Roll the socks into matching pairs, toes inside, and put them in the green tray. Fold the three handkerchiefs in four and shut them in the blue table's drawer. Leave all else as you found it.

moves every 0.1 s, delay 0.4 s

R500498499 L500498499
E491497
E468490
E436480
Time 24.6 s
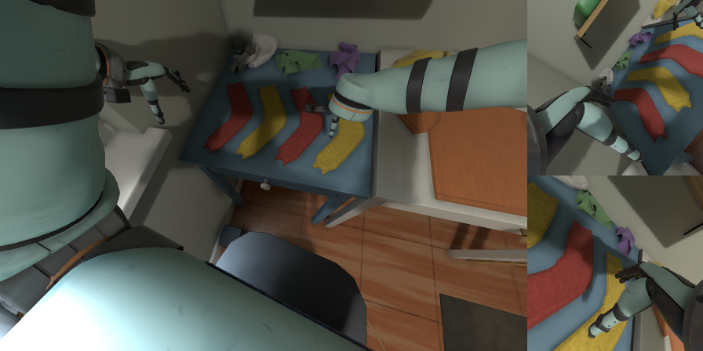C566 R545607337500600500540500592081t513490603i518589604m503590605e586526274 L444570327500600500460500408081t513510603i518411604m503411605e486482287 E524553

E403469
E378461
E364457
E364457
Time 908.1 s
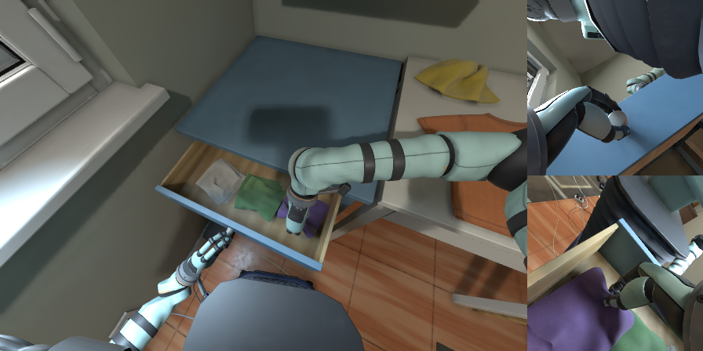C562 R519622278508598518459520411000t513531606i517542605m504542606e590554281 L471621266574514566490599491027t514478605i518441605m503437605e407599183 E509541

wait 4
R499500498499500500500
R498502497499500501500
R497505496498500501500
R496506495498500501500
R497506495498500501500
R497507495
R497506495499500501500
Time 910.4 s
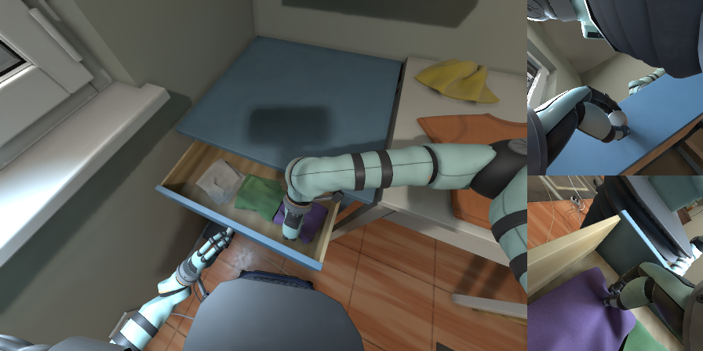C562 R516627274506599513458515410000t513531606i519542606m504542606e589560281 L471622266574514566490599491027t514478605i519441605m503437605e407599184 E509541

Rt500493499i500507500m500506500
R500498499t500497500i500502500m500501500
R500498499t500493500i500506500m500507500
R500498499t500497500i500502500m500503500
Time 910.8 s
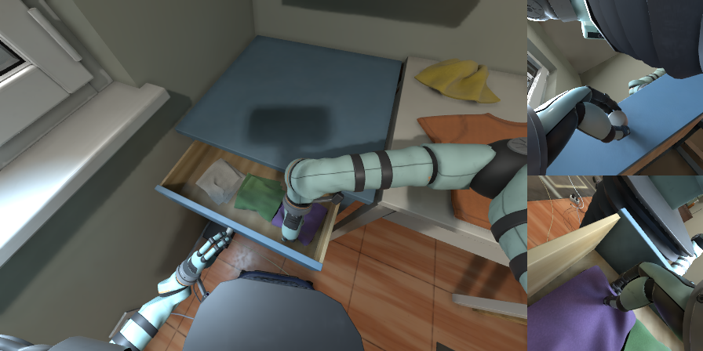C562 R516627274507599515457516411006t513531604i517549605m504549605e589559281 L471621266574514566490599491027t514478605i519441605m503437605e407599183 E509541

R500498499t500492500i500508500m500508500
Rt500497500i500503500m500502500
R500498500t500493500i500507500m500507500
Rt500498500i500502500m500502500
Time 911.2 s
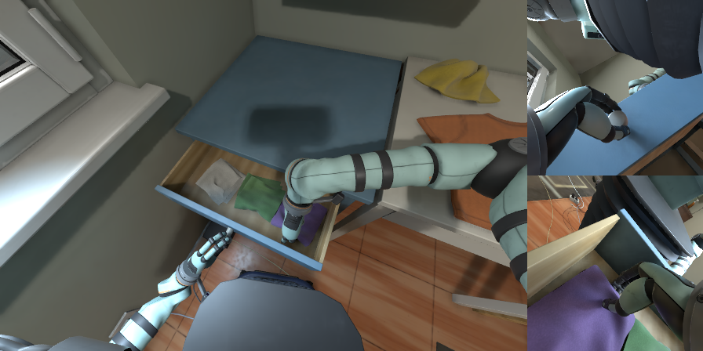C562 R516627274507599515457516411017t513525604i518554605m504554605e589559281 L471621266574514566490599491027t514478605i519441605m503437605e407599183 E509541

R500498500t500493500i500507500m500507500
R500498500501500499500t500497500i500502500m500502500
Rt500493500i500507500m500507500
R501498499500500500500t500498500i500502500m500502500
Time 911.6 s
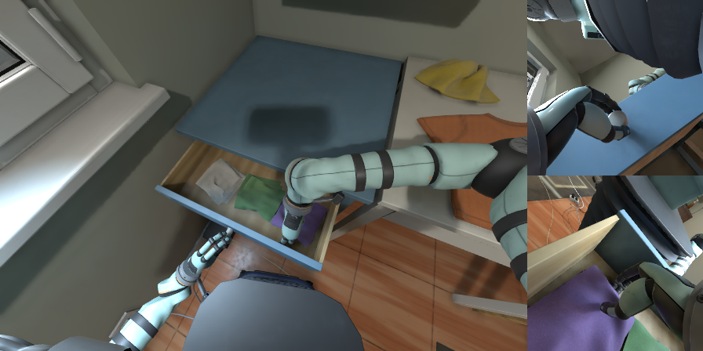C562 R516627274507599514457516411028t512519604i518560605m504560605e589559281 L471621266574514566490599491027t514478605i519441605m503437605e407599183 E509541

R501497499t500493500i500507500m500507500
R500496500t500498500i500502500m500502500
R500494501t500493500i500506500m500506500
R500490501t500498500i500501500m500501500
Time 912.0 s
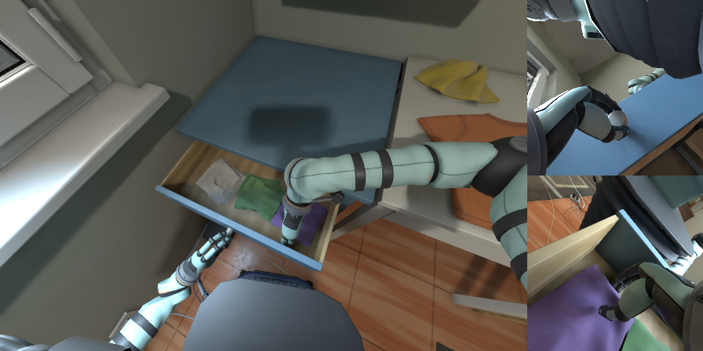C562 R516626274507599515457517411039t512514604i518565605m503565605e589559281 L471621266574514566490599491027t514478605i519441605m503437605e407599183 E509541

R501485500t500495500i500504500m500505500
R501481501t501498500i500501500m500502500
R501479502t501497500i500503500m500503500e502483502
R502477502500501500500
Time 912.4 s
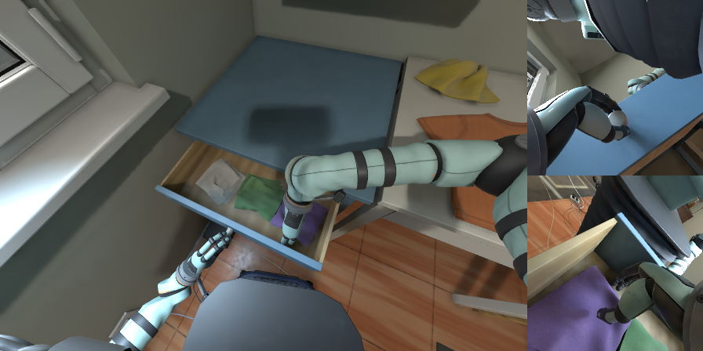C562 R516624275507599515457517411049t512509604i518570605m503570605e589557281 L471621266574514566490599491027t514478605i519441605m503437605e407599183 E509541

R502474502499502500500t500498500i500502500m500502500
R503470503498503501500t500498500i500502500
R504468504498505501500
R505467504497506501500
